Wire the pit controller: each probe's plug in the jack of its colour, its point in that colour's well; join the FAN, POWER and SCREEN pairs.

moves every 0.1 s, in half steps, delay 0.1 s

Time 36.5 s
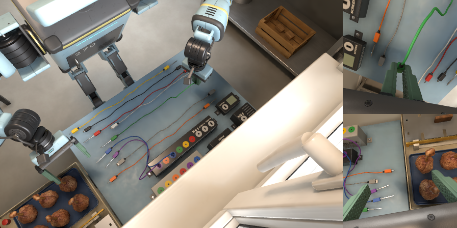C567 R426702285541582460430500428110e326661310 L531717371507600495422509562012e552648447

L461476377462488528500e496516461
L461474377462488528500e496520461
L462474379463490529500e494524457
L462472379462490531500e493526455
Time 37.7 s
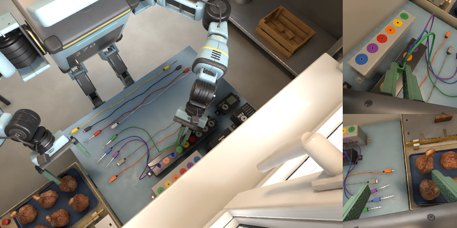C567 R426702285541582460430500428110e326662310 L515722311469570436410500543012e547671421

L499548502e497524497
L499528502e498512499
hold
hold
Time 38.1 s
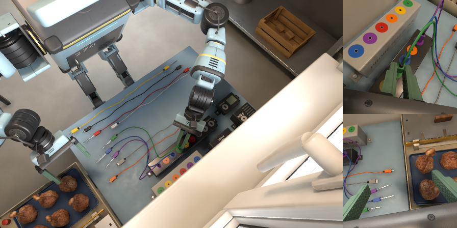C567 R426702285541582460430500428110e326662310 L514729311470571436410500543012e546675421

hold
hold
L501510498
L503516497
L501518498
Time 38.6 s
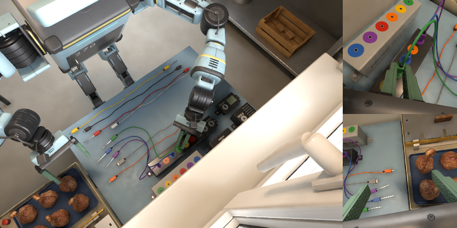C567 R426702285541582460430500428110e326662310 L515731311470571436410500543012e546676421

L500518500
L500522500
L500528500
L500538500
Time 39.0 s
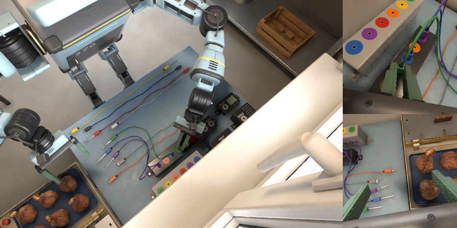C567 R425702285541582460430500428110e326662310 L515734311469570435410500543012e546678421

L500540500
L500540500
hold
L500524500
L500516500
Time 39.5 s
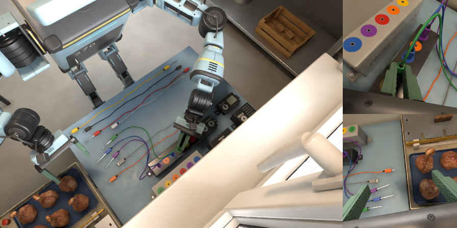C567 R425702285541582460430500428110e326662310 L515735311469569435410501543012e546680421

L500506500
L500498500
hold
L500496500
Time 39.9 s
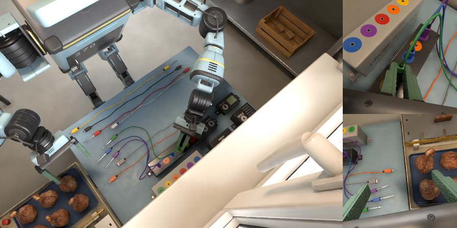C567 R426702284541582460430500428110e326662310 L515735311469570436410500543012e546679420

hold
hold
L500496500500500500510
Le500492500
hold
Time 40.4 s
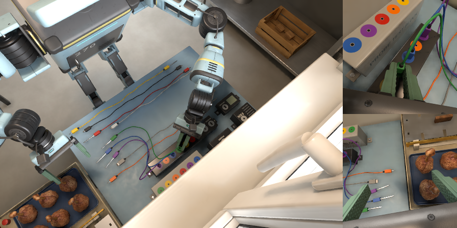C567 R426702285541582460430500428110e326662310 L515734310470571436410501543022e545678420

hold
hold
hold
hold
L506486515
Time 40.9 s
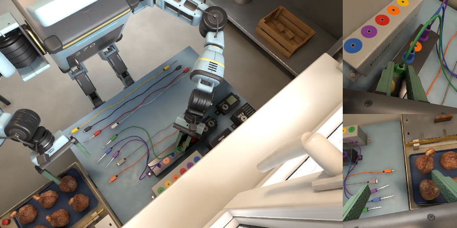C567 R426702285541582460430500428110e326661310 L515734311470571436410500543022e545678420

L511472530
L513464544505502497500
L507464558513504490500
L496470577528508479500e512434523
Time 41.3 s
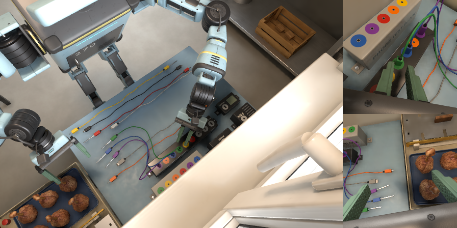C567 R426702285541582460430500428110e326661310 L517728318471573438410501544022e549672428

L487478598541512469500e504420511
L489488615549514463500e498422506
Re500502500 L494498624553514461500e493430502
L500506627553514461500e488438495
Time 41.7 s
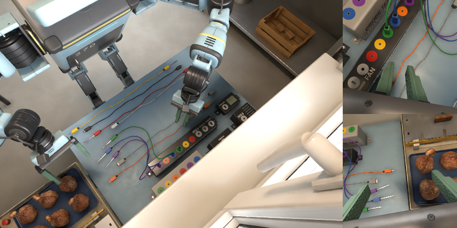C567 R425702285541582460430500428110e326662310 L515724340487593466415507553022e550655430

L503512629554514459500
L506512629554514459500
L506512629554514459500
L507510627554514459500e475470464
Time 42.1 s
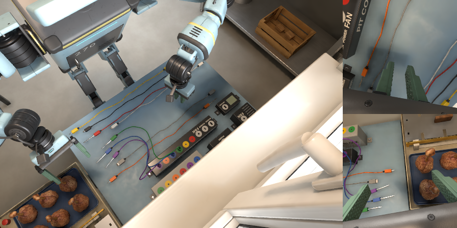C567 R425702285541582460430500428110e326662310 L516726368515599504424509564022e547646427

L507508627554514459500e472472459
L508510620553514461500
L506516609550514461500
L508528582537510471500
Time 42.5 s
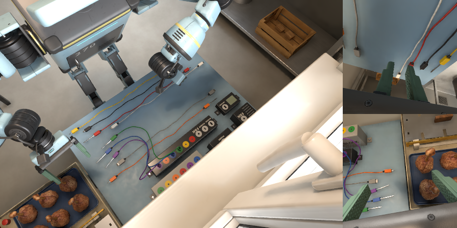C567 R425702285541582460430500428110e326662310 L517729397548579539434503575022e541644418

L510542554521504484500
L507546532511502493500
L504540517
L502524507
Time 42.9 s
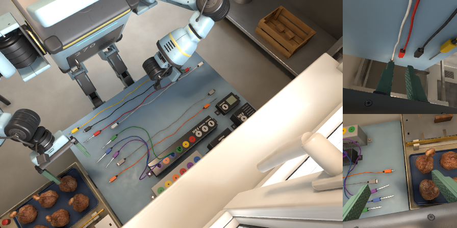C567 R426702285541582460430500428110e326662310 L519737405555571545436501577022e540651413

hold
hold
hold
L511510506
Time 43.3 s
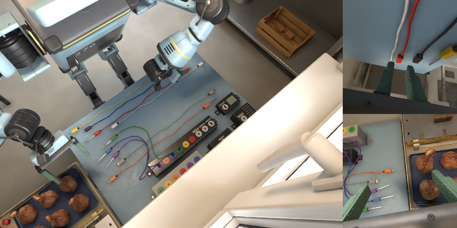C567 R426702285541582460430500428110e326662310 L519739406555571545436500577022e540652413

L521520515
L526526522
L523528522500502500500
L519524515
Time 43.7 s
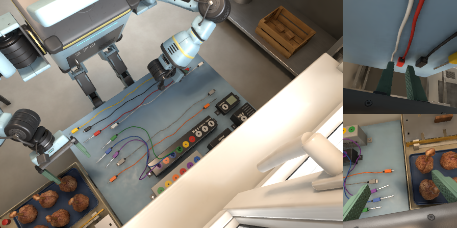C567 R426702285541582460430500428110e326662310 L524744410555571545436500577022e543655416

L512518510
L506512505e513520516
L503506503e511518515
Le506512508
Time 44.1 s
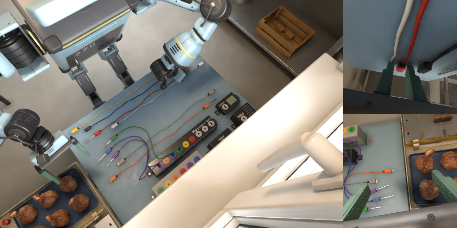C567 R425702285541582460430500428110e326661310 L526747411555570545437501577022e545658419

hold
hold
hold
hold
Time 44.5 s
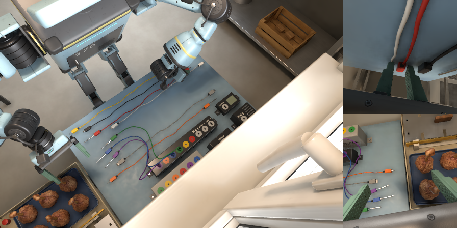C567 R425702285541582460430500428110e326662310 L526747411555570544437501577022e545658419

L502504501500500503478
hold
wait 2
L499502504
L497484503494498508500
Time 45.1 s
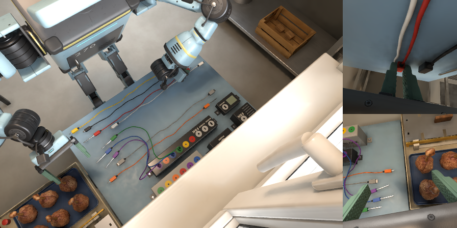C567 R425702285541582460430500428110e326662310 L526747410555571544437501578012e545658420

L496460499483494514500
L495430491472492521500
L494412479467490527500
L494412451459488534500e519448619
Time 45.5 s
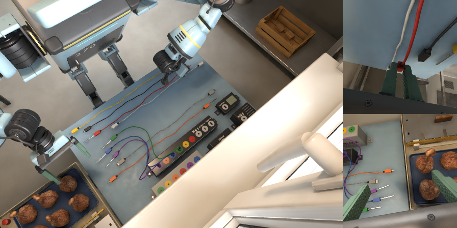C567 R426702285541582460430500428110e326662310 L525733409541585532432505573012e550647438

L495422421454486537500e511468600
L499442393454488537500e506490559
L501462379456488534500e505508522
L502470372458488533500e504514501
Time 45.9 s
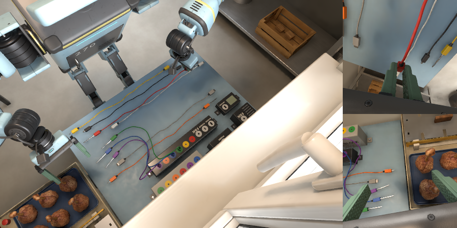C567 R425702285541582460430500428110e326662310 L525720391517598507425508565012e552644452

L503470370458488533500e503516490
L504470369458488533500
L504470369458488533500
L503470370458488533500
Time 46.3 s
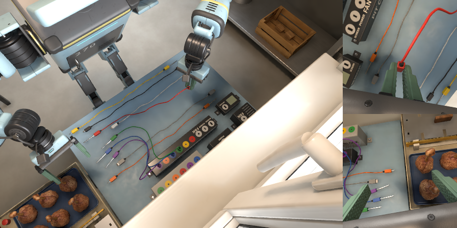C567 R425702285541582460430500428110e326662310 L525713363493597476417508556012e553649448

L503468370458488533500e501530464
L504470369458488533500e500538462
L505482374458488533500e498552455
L506530404470490524500e497560459
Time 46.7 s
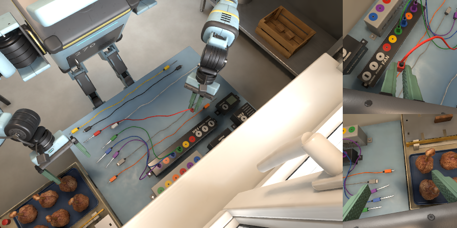C567 R425702285541582460430500428110e326662310 L526705334474580446412503547012e553657440

L508574440483494512500e495560465
L505590468e495554475
L502588488499500502500e496546483
L498574499
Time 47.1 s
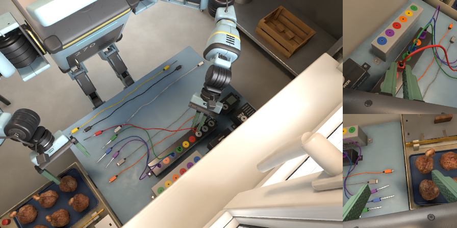C567 R426702285541582460430500428110e326662310 L528719323470571436410500543012e552669434

L498548499
L497528500
L499512502
hold
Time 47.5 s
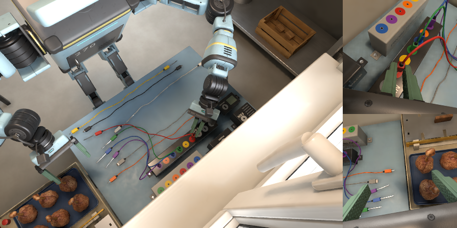C567 R426702285541582460430500428110e326662310 L528728322469571436410500543012e551672433

hold
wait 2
L498508499
L500516497
L501520498
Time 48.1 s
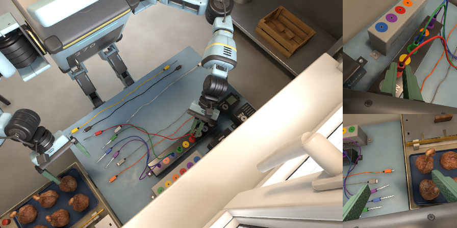C567 R425702285541582460430500428110e326662310 L528730322469571437410500543012e551673433

L501518498
L500522500
L500528500
L500534500
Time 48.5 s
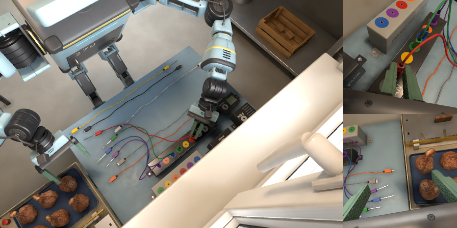C567 R425702285541582460430500428110e326662310 L528733322469571436410500543012e551676433

L500538500
L499532502
L499530502504500498500
L499524502e498496493
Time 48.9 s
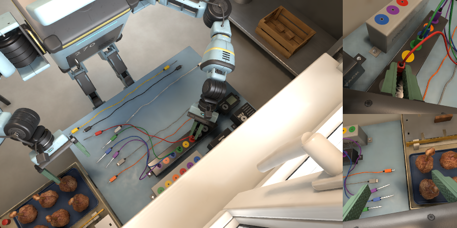C567 R425702285541582460430500428110e326662310 L528735322469569435410500543012e551678433

L499514502
L500506500
L500498500
L500496500
